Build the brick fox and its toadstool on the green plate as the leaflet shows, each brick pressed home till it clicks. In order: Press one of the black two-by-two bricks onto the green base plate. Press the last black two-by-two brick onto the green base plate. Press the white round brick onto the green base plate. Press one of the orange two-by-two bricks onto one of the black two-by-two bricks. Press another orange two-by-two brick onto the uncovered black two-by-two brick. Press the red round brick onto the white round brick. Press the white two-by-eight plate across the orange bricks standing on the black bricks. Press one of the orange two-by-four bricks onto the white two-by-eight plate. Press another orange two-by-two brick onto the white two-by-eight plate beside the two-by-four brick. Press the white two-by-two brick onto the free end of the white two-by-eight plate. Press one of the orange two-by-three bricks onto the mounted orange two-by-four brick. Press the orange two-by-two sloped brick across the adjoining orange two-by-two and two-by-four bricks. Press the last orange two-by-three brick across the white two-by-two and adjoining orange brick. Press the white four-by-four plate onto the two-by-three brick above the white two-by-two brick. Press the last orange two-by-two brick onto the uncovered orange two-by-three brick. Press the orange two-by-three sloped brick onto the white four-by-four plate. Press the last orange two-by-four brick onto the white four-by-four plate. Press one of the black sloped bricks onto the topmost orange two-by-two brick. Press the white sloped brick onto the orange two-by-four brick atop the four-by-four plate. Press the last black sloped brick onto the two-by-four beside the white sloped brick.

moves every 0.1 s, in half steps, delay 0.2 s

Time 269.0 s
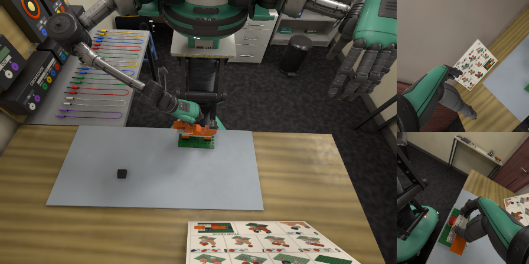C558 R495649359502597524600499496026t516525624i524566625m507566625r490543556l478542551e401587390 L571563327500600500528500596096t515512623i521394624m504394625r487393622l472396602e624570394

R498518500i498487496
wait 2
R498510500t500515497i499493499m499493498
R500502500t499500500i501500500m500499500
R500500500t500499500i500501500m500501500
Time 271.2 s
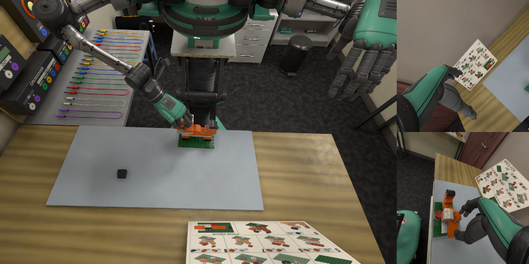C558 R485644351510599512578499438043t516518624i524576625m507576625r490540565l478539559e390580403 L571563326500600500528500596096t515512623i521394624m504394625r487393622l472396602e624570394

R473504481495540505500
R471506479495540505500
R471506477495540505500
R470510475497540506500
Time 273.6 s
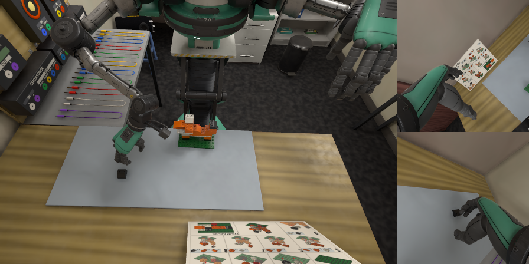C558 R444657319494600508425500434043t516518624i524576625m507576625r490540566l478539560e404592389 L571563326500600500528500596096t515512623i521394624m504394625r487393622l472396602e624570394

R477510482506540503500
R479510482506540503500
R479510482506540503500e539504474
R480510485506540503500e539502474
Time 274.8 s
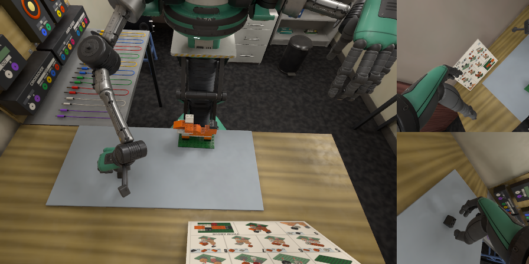C558 R431665309500598521400501498043t516518624i524576625m507576625r490540566l478539560e426596376 L571563326500600500528500596096t515512623i521394624m504394625r487393622l472396602e624570394

R500502500
R500500500
hold
hold
R497522506500500502500
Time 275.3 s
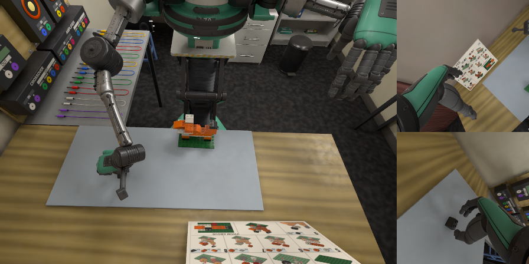C558 R431666309500598521400501498043t516518624i524576625m507576625r490540566l478539560e426596376 L571563326500600500528500596096t515512623i521394624m504394625r487393622l472396602e624570394

R494542511
R496550510
R497544506
R500532502500498500500
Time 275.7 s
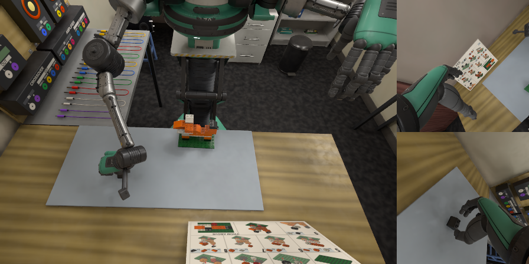C558 R430673310499598521400500498043t516518624i524576625m507576625r490540566l478539560e428599377 L571563326500600500528500596096t515512623i521394624m504394625r487393622l472396602e624570394

R500520502
hold
hold
hold
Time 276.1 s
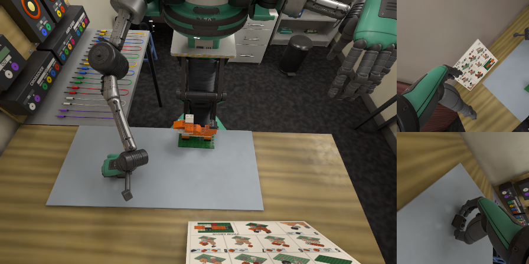C558 R430678310499598521400500497043t516518624i524576625m507576625r490540566l478539560e430601377 L571563326500600500528500596096t515512623i521394624m504394625r487393622l472396602e624570394

hold
R500502500t499502500i500498500m500497500
Rt499504500i500496500m500495500
hold
R500500500t500504500i500496500m500495500
Ri500496500m500495500
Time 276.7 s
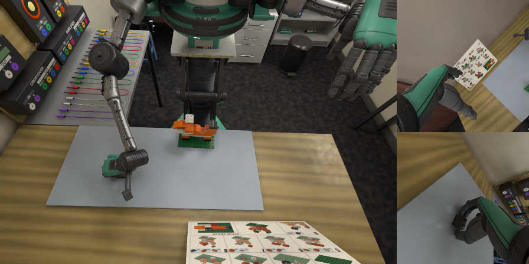C558 R430678310499598521400500497038t515520624i524573625m507572625r490540566l478539560e430601377 L571563326500600500528500596096t515512623i521394624m504394625r487393622l472396602e624570394

Rt500503500i500496500m500495500
R500498500t500503500i500496500m500495500
R500494500t500499501i500496501m500499500
R504480503500498500500i500496500
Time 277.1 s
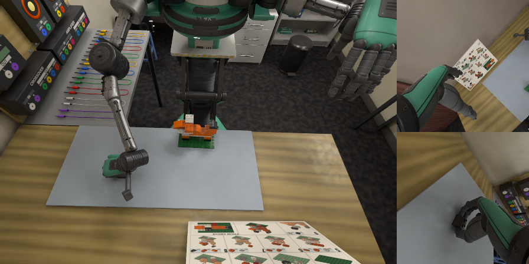C558 R430679310499598521400500497030t515523624i524568625m507567626r490540566l478539560e430601377 L571563326500600500528500596096t515512623i521394624m504394625r487393622l472396602e624570394

R509466506500494500500t500505500i499499500m499497499
R513464506500482500500t501516496i499496498m499493497r500500498l500500498
R515470508500472500500t502524493i498493497m499489496r500500497l501500497e458484511
R515476510500464500500t502523493i499490497m500489496
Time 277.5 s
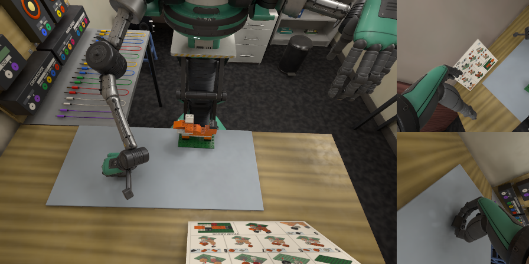C558 R431674311499598521400500494029t515522625i524567626m506566625r490540566l478539560e425600378 L571563326500600500528500596096t515512623i521394624m504394625r487393622l472396602e624570394

R516480511500462500500t502523493i499488497m500487495r500500497l501501497
R519482509500460500500r500500497
R519482509500460500500l500500498
R520482511500460500500i498489497r500500497l500500498
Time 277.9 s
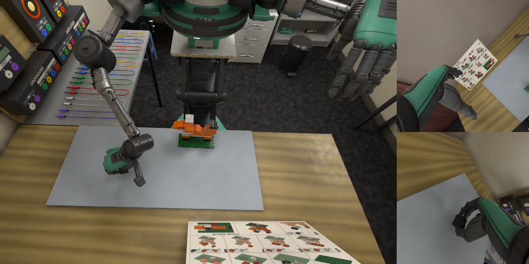C558 R434669313493598519405500468026t515525624i524566625m507566625r490540562l479540556e417597381 L571563326500600500528500596096t515512623i521394624m504394625r487393622l472396602e624570394

R522482514500460500500
R524482514502460500500r500501497l500501498
R524480514502462500500
R526482514500462500500e476482512
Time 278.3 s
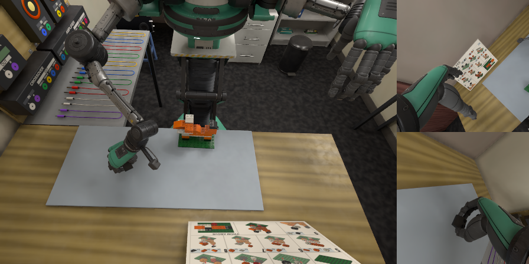C558 R439665316488598517419499442026t515525624i524566625m507566625r490540559l479540554e410595385 L571563326500600500528500596096t515512623i521394624m504394625r487393622l472396602e624570394

R528482517500460500500r499501498l500501498
R529482519500460500500
R531482519500460500500
R533482520500460500500
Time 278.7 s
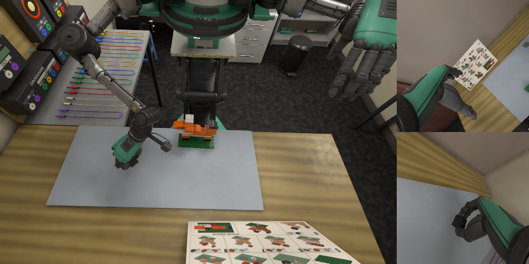C558 R445661319483598512442500419026t515525624i524566625m507566625r490542556l478542551e405592388 L571563326500600500528500596096t515512623i521394624m504394625r487393622l472396602e624570394

R535482520500460500500
R535482522500462500500
R537482522500462500500
R537482522502460500500e484482510
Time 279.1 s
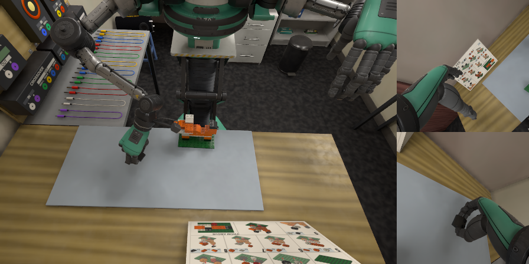C558 R451658323480598507464499407026t515525624i524566625m507566625r490542556l478542551e401590391 L571563326500600500528500596096t515512623i521394624m504394625r487393622l472396602e624570394

R537482522502460500500
R537480522500460500500
R537482522500460500500
R535482522500460500500
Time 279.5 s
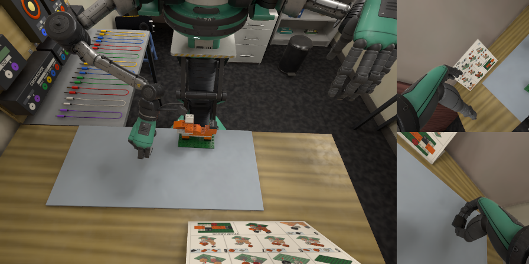C558 R459654327478598502492500400026t515525624i524566625m507566625r490542556l478542551e398587393 L571563326500600500528500596096t515512623i521394624m504394625r487393622l472396602e624570394

R535482524502462500500
R537482524502462500500
R537482522500460498500
R537482522500460498500
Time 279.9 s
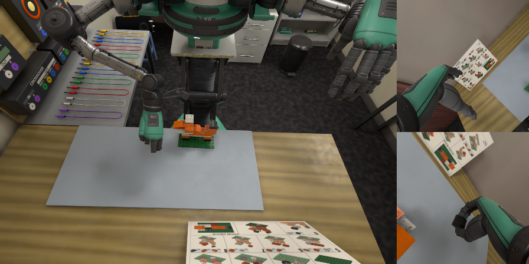C558 R467650332479598495521500402026t515525624i524566625m507566625r490542556l478542551e396585395 L571563326500600500528500596096t515512623i521394624m504394625r487393622l472396602e624570394

R535482522500460500500t501522493m499488496r500501500e493482503
R535484522500460500500
R533484522500460500500
R531486521502460500500
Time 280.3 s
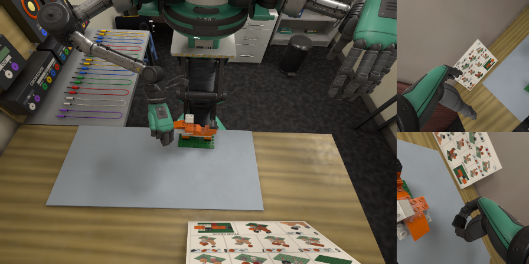C558 R474647336481598489549500413026t515525624i523566625m506566625r490542556l478542551e394582396 L571563326500600500528500596096t515512623i521394624m504394625r487393622l472396602e624570394

R531486519502460500500
R530488517500462500500
R528490517500462500500
R524492516500460500500
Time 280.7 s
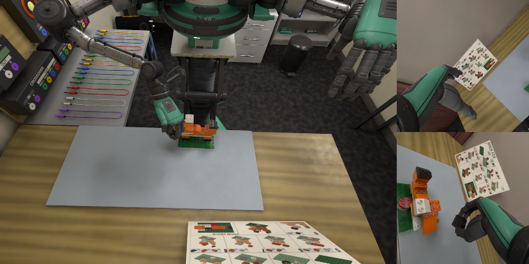C558 R481644341485598485572500430026t515525624i523566625m506566626r490542556l478542551e394580396 L571563326500600500528500596096t515512623i521394624m504394625r487393622l472396602e624570394

R522494516502460500500
R520496513502460500500
R520496513500460500500
R520498511500460500500
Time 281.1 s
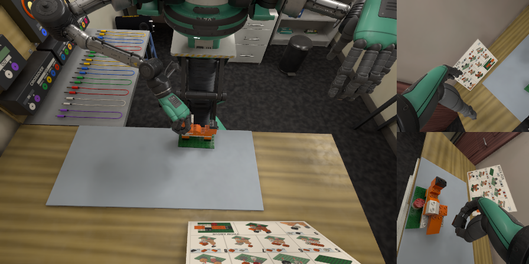C558 R487642344490598481588501453026t515525624i523566625m506566626r490542556l478542551e394578396 L571563326500600500528500596096t515512623i521394624m504394625r487393622l472396602e624570394

R518500511500460500500e508486487
R518504511502462500500
R518506511500468500500
R518516513500476500500
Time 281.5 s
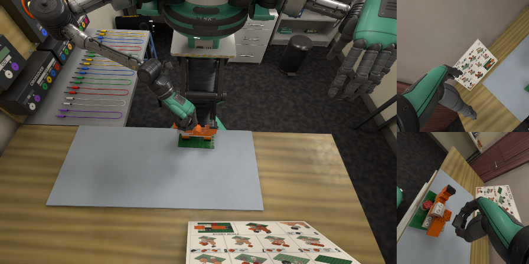C558 R491642346496598479598500481026t515525624i523566625m506566626r490542556l478542551e395575393 L571563326500600500528500596096t515512623i521394624m504394625r487393622l472396602e624570395

R516522511500486500500
R509520506502494500500
R504514503
hold
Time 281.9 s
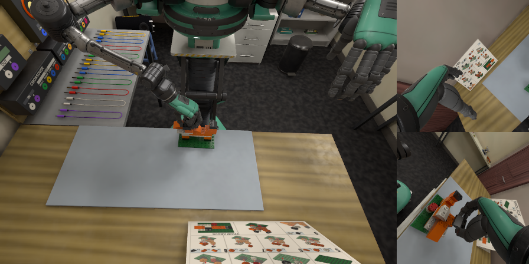C558 R495645348499598479600500495026t515525624i523566625m506566626r490542556l478542551e397577391 L571563326500600500528500596096t515512623i521394624m504394625r487393622l472396602e624570395

hold
hold
hold
hold
R500502512498494498500
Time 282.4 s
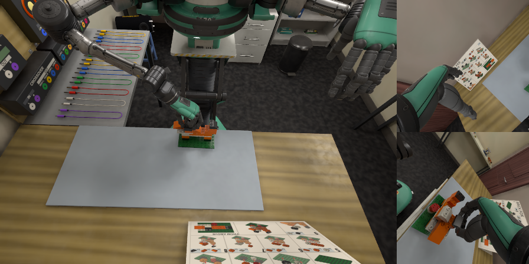C558 R495647349499598480600500496026t515525624i523566625m506566626r490542556l478542551e398578391 L571563326500600500528500596096t515512623i521394624m504394625r487393622l472396602e624570395

R498502522497490495500
R499504518499492496500
R499506508
R500506500
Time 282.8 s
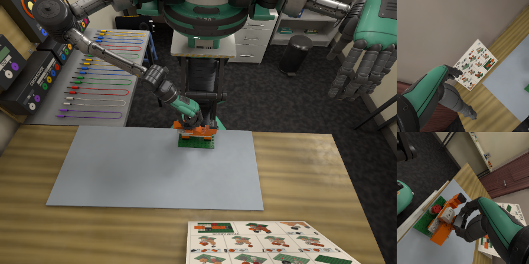C558 R495647352502598478600498501026t515525624i523566625m506566626r490542556l478542551e396578393 L571563326500600500528500596096t515512623i521394624m504394625r487393622l472396602e624570395

R500506498
R502506498
R502508498
hold
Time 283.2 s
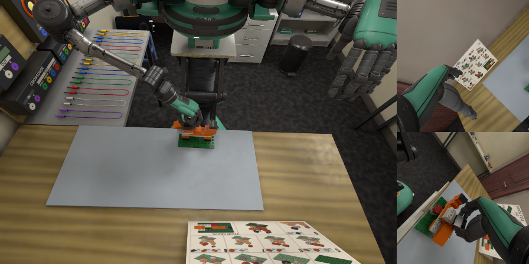C558 R495648351502598478600498501026t514524624i523566625m506565626r490542556l478542551e396578392 L571563326500600500528500596096t515512623i521394624m504394625r487393622l472396602e624570395

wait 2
R498498500t501527491i499488496m499486494r500501500
R498496502t501529491i499487496m499485494
R500494502
Rt502529490
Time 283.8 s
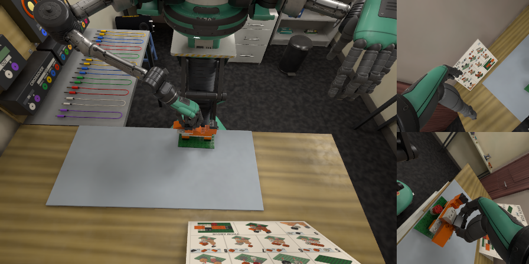C558 R495649351502598479600498501026t514525624i524566625m506565626r490543556l478542551e397579392 L571563326500600500528500596096t515512623i521394624m504394625r487393622l472396602e624570395

R500500500
R500506502
R500512502
R499518504
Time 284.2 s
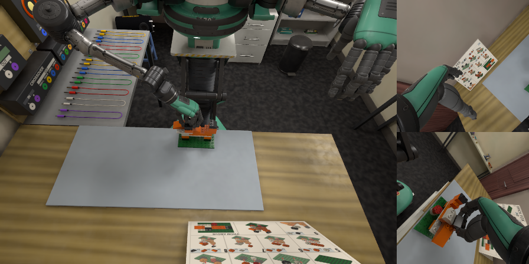C558 R495648351502598478600498501026t514525624i524566625m505565626r490543556l478542551e397579392 L571563326500600500528500596096t515512623i521394624m504394625r487393622l472396602e624570395

R497522506
R497526506
R497526506t505529490i498487496
R497518504
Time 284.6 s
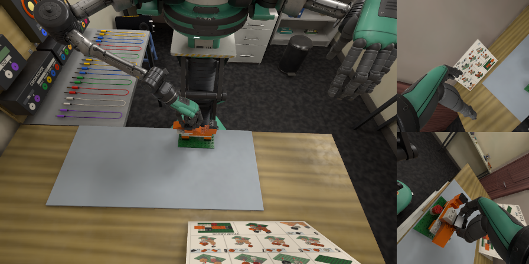C558 R495650351503597478600497501026t513525624i524566625m505565625r490543556l478542551e397580392 L571563327500600500528500596096t515512623i521394624m504394625r487393622l472396602e624570395

hold
hold
R498510502t502515496i499493498m500492497
R500504502t500500501i500499500m500499500
R500502500t500499500i500501500m500501500
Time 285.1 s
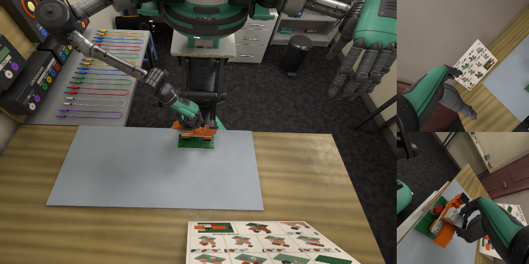C558 R495650351502597478600498501026t512524624i523566625m505565625r490543556l478542551e397580392 L571563327500600500528500596096t515512623i521394624m504394625r487393622l472396602e624570395

Rt500499500i500502500m500502500
R498498502t500499499i500502500m500502500
R500492502500502500500t500498500i500503500m500502500
R500476500t501493500i500509500m500510500r500498503l500499503
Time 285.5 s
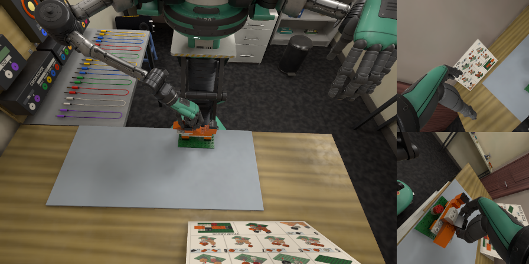C558 R495650351502598478600498501031t512522624i523568625m505568626r490543556l478542551e397580392 L571563326500600500528500596096t515512623i521394624m504394625r487393622l472396602e624570395

R498460498500504500500t502492500i500511500m501512499r500499503e491476503
R496446497502512500500t502494500m501509500r500498506l501498506
R492440497506524499500m501504500l500499504
R488438496508532499500l500500503
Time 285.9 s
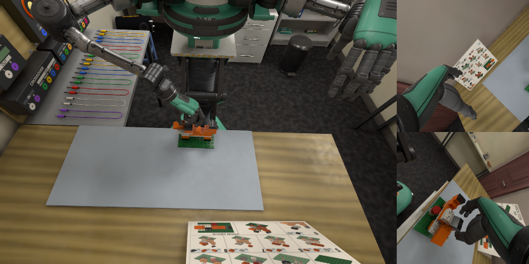C558 R494643351501598479600498496049t514515624i523578625m506579625r490542560l478540554e395576393 L571563326500600500528500596096t515512623i521394624m504394625r487393622l472396602e624570394

R485442494508534499500r500500502l500500502
R481450493508534499500r500500502
R475456490509536497500r500500502
R472460487509536497500r500500502l501500501
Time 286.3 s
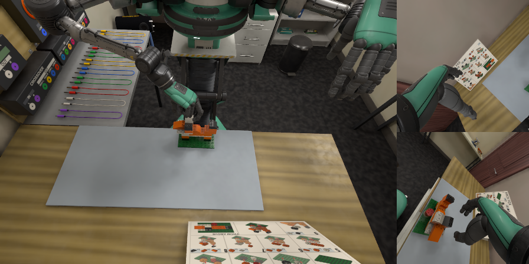C558 R491631350497599485596499473051t514514624i523579625m506579625r490541563l478540558e393572396 L571563326500600500528500596096t515512623i521394624m504394625r487393622l472396602e624570394

R467464489509536497500
R465468488509536497500
R464470486507536495500r500499501l500499501
R464470486507534495500
